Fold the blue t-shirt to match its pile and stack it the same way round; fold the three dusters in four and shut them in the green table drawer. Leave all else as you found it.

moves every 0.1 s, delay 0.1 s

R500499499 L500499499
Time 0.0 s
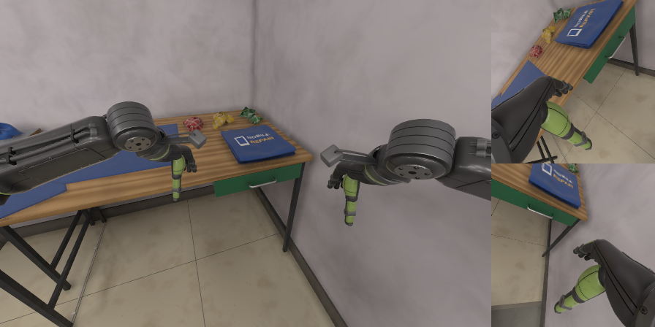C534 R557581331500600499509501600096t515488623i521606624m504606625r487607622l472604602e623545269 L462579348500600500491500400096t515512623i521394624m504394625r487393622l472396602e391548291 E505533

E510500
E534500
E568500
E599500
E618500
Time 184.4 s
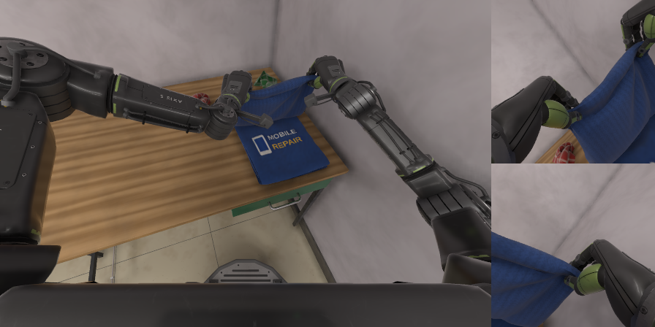C556 R554590394488571569487430570004t516534625i521554627m504553627r488548622l472549609e604591281 L504590378516571568483570431002t515464626i521447627m501448626r487452622l472451609e423539309 E500555

R499500497501500500500
hold
hold
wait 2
R499500499
L499499499
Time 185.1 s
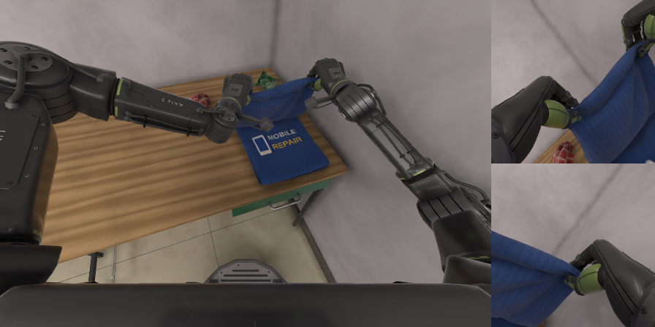C556 R554591393488571570488429569004t516534625i521554627m504553627r488548622l472549609e604592280 L505591377517571569483571431002t515464626i521447627m501448626r487452622l472451609e424540309 E500555

R499499499
R499499499
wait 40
R499499499 L499500500
R500499501 L500500502 B498501500
R501499503 L501499503 B496502500
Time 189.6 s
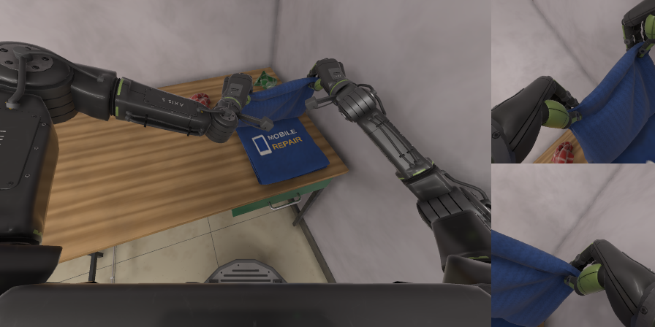C556 R555591394488571570488429570004t516534625i521554627m504553627r488548622l472549609e604592280 L505591378517571569483571431002t515464626i521447627m501448626r487452622l472451609e424540309 E500555

R501498504 L501498503 B494503500
R501498504 L501498504e512500503 B492503500
R502498506 L502499507 B491504500
R503498507 L503499508 B490505500
R504498509 L503499509 B489505499
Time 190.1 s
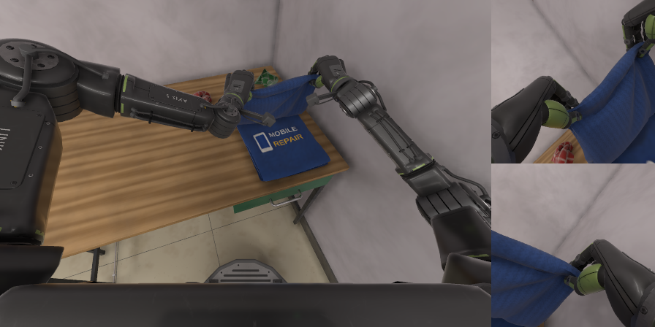C556 R556591397488571570488429570004t516534625i521554627m504553627r488548622l472549609e603590281 L506591381517571569483571431002t515464626i521447627m501448626r487452622l472451609e425539309 E500555

R503499511500500500500 L502500511 B488505499
R504499512 L504500512 B488506499
R505499512 L505500512 B487507500
R505499513 L505499513e519504504 B486507500
R505499512 L505499513e520505504 B485507500
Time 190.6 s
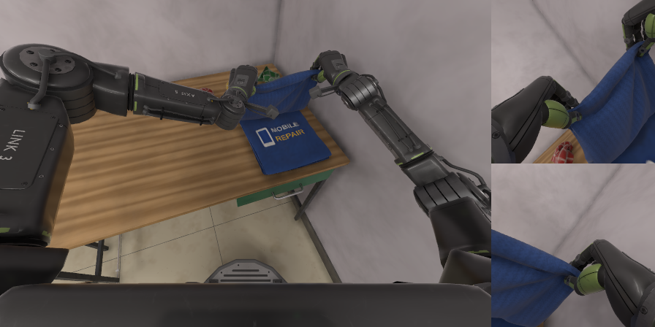C556 R559591404488571570487429570004t516534625i521554627m504553627r488548622l472549609e602587285 L509591388517571568484570431002t515464626i521447627m501448626r487452622l472451609e429541311 E500555

R506498512 L505498513e520507504 B485507500
R506499512 L505499512e519507503 B485506500
R504499512 L505499512e519508503 B486506500
R505500512 L506500513e521507503 B486506499
R506500513 L506500514 B487507499
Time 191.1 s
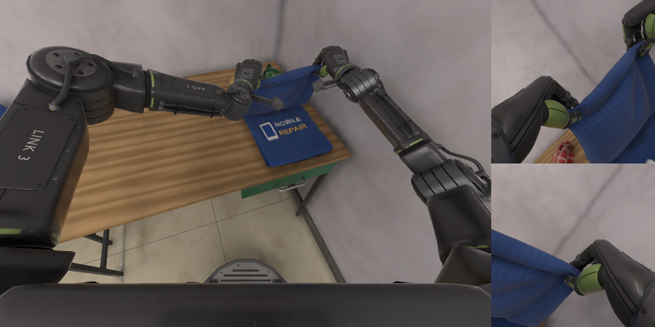C556 R563591413488571570487429569004t516534625i521554627m504553627r488548622l472549609e601583292 L513591397517571569484571431002t515464626i521447627m501448626r487452622l472451609e436543313 E500555

R507502513 L506501514 B488506500
R507501513 L506500513 B489505501
R505500511 L505500510 B489504501
R504499508 L504499507 B490504500
R502497504 L502498505 B492503500
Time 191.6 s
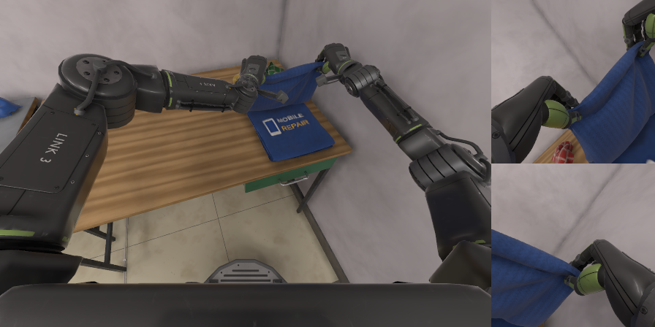C556 R567591420488571570487429570004t516534625i521554627m504553627r488548622l472549609e599577297 L517591404517571568483570431002t515464626i521447627m501448626r487452622l472451609e445546314 E500555

R501497503 L500498504 B494503500
R500498503 L500499503 B496502500
R500500502 L500499502 B497501500
hold
hold
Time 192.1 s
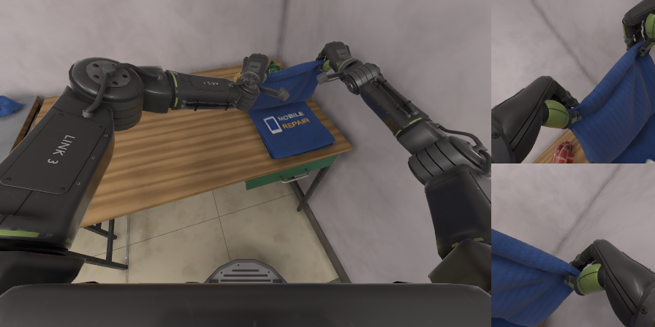C556 R568591423488571570487429570004t516534625i521554627m504553627r488548622l472549609e598574298 L519591406517571569484571431002t515464626i521447627m501448626r487452622l472451609e447547314 E500555

hold
hold
hold
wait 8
R500501495 L501501495
R501504491501500500500 L502505491501500500500e498510500
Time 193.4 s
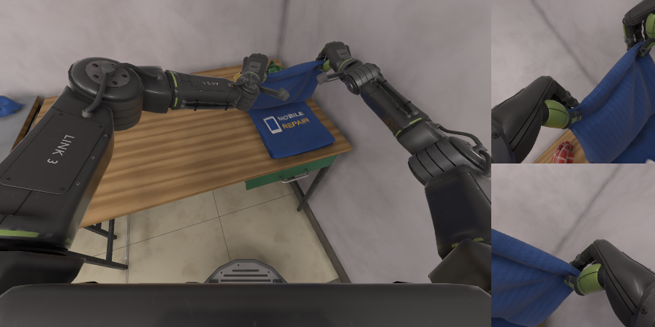C556 R568591423488571570487429570004t516534625i521554627m504553627r488548622l472549609e597574298 L518591406517571569484571431002t515464626i521447627m501448626r487452622l472451609e447547314 E500555

R502508487502500500500 L503508487502500500500e496516501
R504510484502500500500 L503510485502500499500
R504511483502500501500 L504512484502500499500
R504510484503500501500 L504511484502500499500
R504512484t505543477 L504512484502500500500
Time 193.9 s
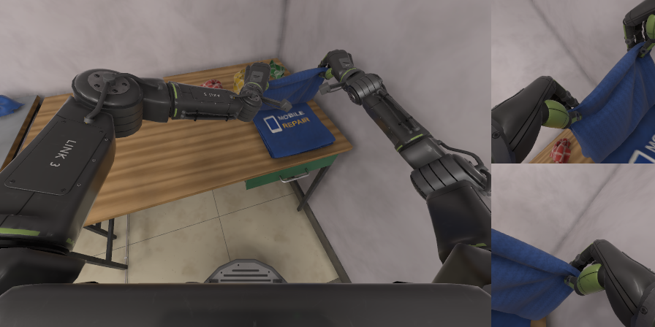C556 R570595417487569571488427568004t516534625i521555627m504553627r488548622l472549609e601582292 L521595400517569571484573433002t515464626i521447627m501448626r487452622l472451609e445552314 E500555

R504512484502500500500 L504512484502500500500
R504511484502500500500 L504513484502500499500
R504512484502500501500 L504513484502500499500
R503511484503500501500 L504512485502500500500
R503512484503500500500 L504513485502500500500e507509499
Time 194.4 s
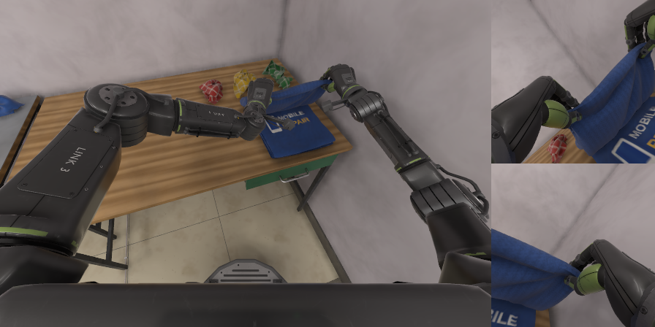C556 R573602409487566574488425565004t516535625i521555627m504553627r488548622l472549609e603591284 L523603392518566573485575436002t515464626i521447627m501448626r487452622l472451609e445558314 E500555

R504513485502500500500 L504513485503500499500
R504512485502500500500 L504513484e502518497
R503513485503500500500 L504514484502500499500e500523496
R503512485503500501500 L503512485503500499500e502519496
R503513485502500501500 L504513485
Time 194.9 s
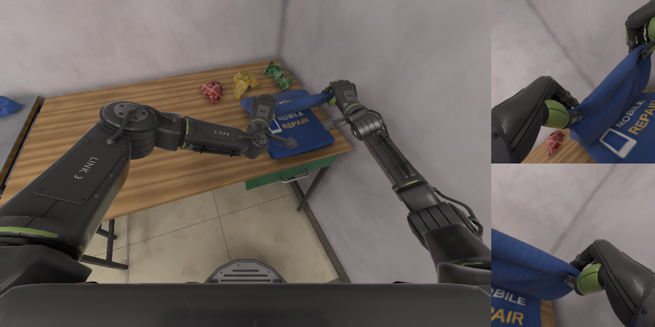C556 R576610401487562577489422561004t516535625i521555627m504553627r488548622l472549609e603600275 L526611385518563576486578439002t515464626i522447627m501448626r487452622l472451609e446566313 E500555

R503512486503500500500 L504513486502500500500
R503514486503500500500 L504514485503500500500
R504514486 L504513486503500499500
R504513486502500500500 L504513486502500499500
R504513486503500500500 L503513486503500499500
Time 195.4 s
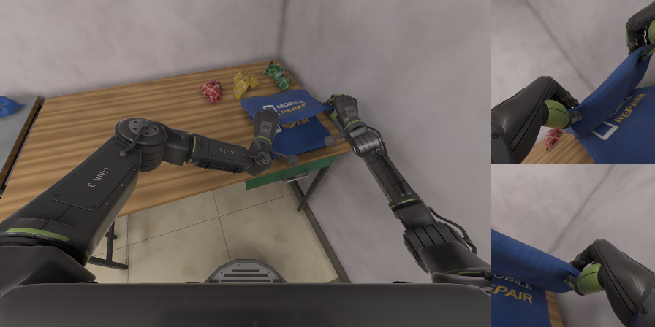C556 R578619394486559579490420558004t516535625i521555627m504553627r488548622l472549609e601607267 L528619378519559578486581443002t515464626i522446627m501448626r487451622l472451609e448574311 E500555

R503514486503500501500 L503513485e504521493
R503514486503500501500 L503514485502500499500e503521492
R503514486503500500500 L503514486503500499500
R504513487503500500500 L504513487503500499500
R503511489 L503511489502500500500
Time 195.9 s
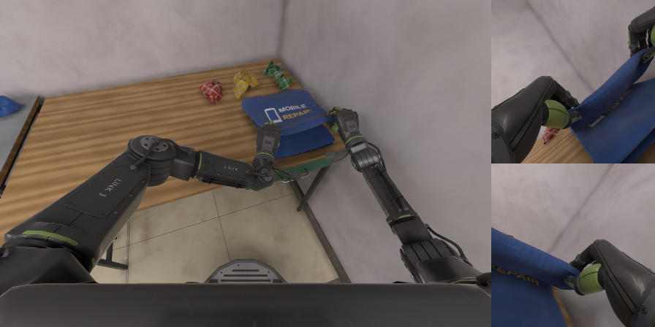C556 R580626387485555582490417554004t516535624i521555627m504553627r488548622l472549609e599612260 L531626371520555581487583446002t515464626i522446627m501448626r487451622l472451609e451583307 E500555

R501508492502500500500 L502508492502500500500
R500503495 L500504495
Lm504514492
L499498499
hold
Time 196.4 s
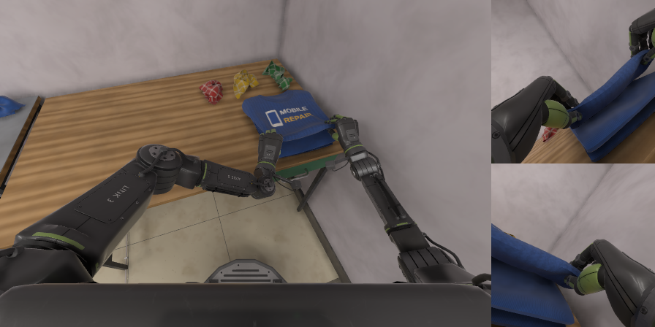C556 R582630384485553584490415552004t516535624i521555627m504553627r488548622l472549609e598614257 L532630368520553583487585449002t515464626i522446627m502448626r487451622l472451609e453587305 E500555

Lm502515492
hold
hold
R500497500
hold
hold
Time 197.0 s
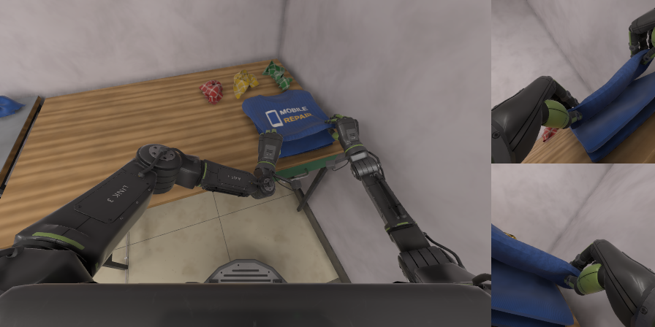C556 R582630384485553584490415552004t516535624i521555627m504553627r488548622l472549609e598614258 L532630368520553582487585449002t515464626i522446627m503448627r487451622l472451609e453587305 E500555

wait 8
R499500497 L499500497
R500502494501500500500 L500503494501500499500
R500505491502500501500 L501505491502500499500
R501507490503500501500 L501506490502500499500
R501508489 L501507489502500499500e502513492
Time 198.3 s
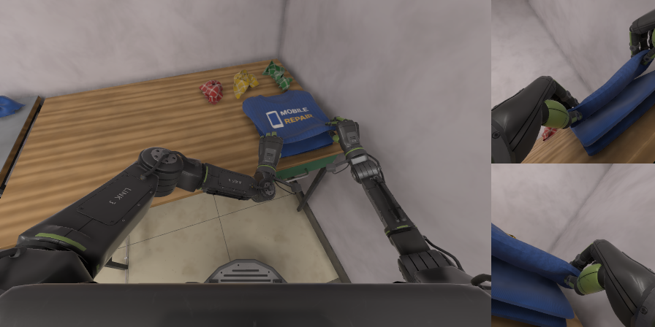C556 R582632382485551584491414551004t516535624i521555627m504553627r488548622l472549609e598615256 L532632365520551583488586450002t515464626i522446627m503448627r487451622l472451609e453588304 E500555

R501507489502500500500 L501507489503500500500e501515491
R501507489503500500500 L501508489503500500500e502515490
R501507490503500500500 L502507489502501499500e502513491
R501505492 L501505491502500499500e502511492
R500504494501500501500 L500506493e501510493
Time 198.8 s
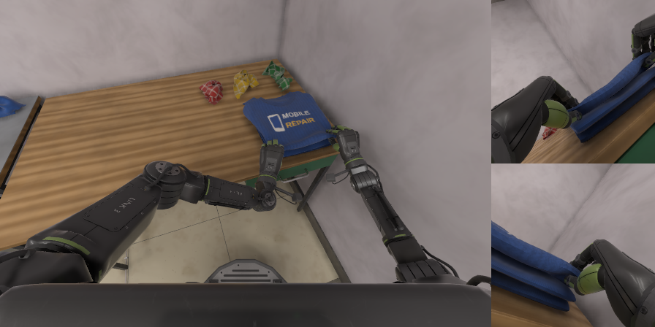C555 R583637377485548586491412547004t516535624i521555627m504553627r488548622l472549609e596617252 L533635361521547585489588454002t515463626i522446627m502448627r487451622l472451609e454595300 E500555

hold
hold
hold
R499499499
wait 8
L499499499500500500500
hold
hold
hold
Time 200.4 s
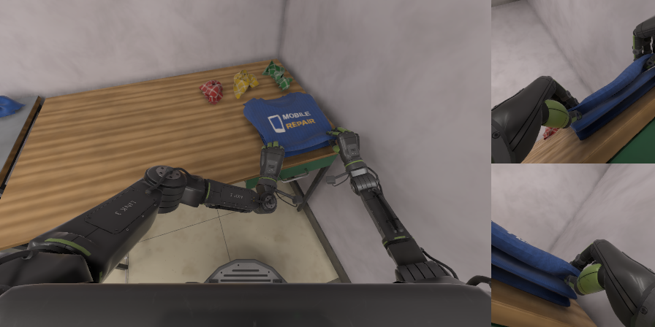C555 R583637376484547587492412546004t516535624i521555627m504553627r487548622l472549609e596617251 L534636360521546586489589455002t515463626i522446627m502447627r487451622l472451609e454598299 E500555

L499499499500500500500
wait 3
Rt505542478i497471486r501495497 Lt505455475i496528486m503515492r501502499
Rt502528487i498484493m500495495r500503499l499506501 Lt503469485i498516493m502505495r500494500l499493501
Rt500503497i500504498m499512499r500514501l498517501 Lt500497497i499495499m501489499r500486501l498481501
Rt499485500i500517499m500519498r499522501l499523500 Lt500516499i499482499m501480500r499474501l500474500
Rt500481501i501518500m500517499r501518499l501518499 Lt500521500i500481499m502486499r501480499l501481499
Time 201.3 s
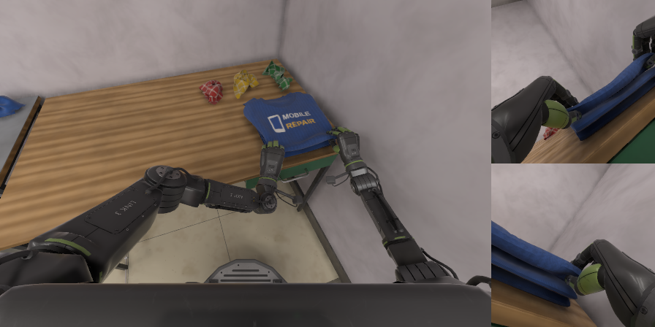C555 R583637376484547587492412546006t515537623i520557627m504558626r487554622l471556610e596617251 L534636360521546586489589455004t515462625i521443627m503443626r487444623l471443610e454597299 E500555

Rt500481501i500516499m500511499r501509498 Lt500524500i500483498m502487499l502491499
Rt500486501i500506499m500504500r501507499l501506499 Lt499523500i500494499m501495499l501497499
Rt500487501i500500499 Lt499523500i500500499
Rt499488501r500503500 Lt499522501i500502500r500501500
Rt499488500 Lt499522501r500501500
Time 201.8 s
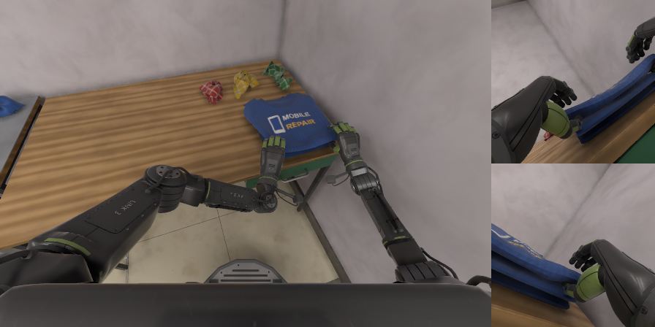C555 R583636376484547587492411546038t516523624i521575625m504575625r488574621l472576609e596617252 L534634360521546587489589456034t515473622i521424625m504425625r488424622l472424609e454597300 E500555

Rt499489500 Lt500522502
L498507499t500523501
R500502500t499490501 L498509498499501500500t500523501e498508495
R500501500t499490501 Le497509493
L498507499499500501500t500524501
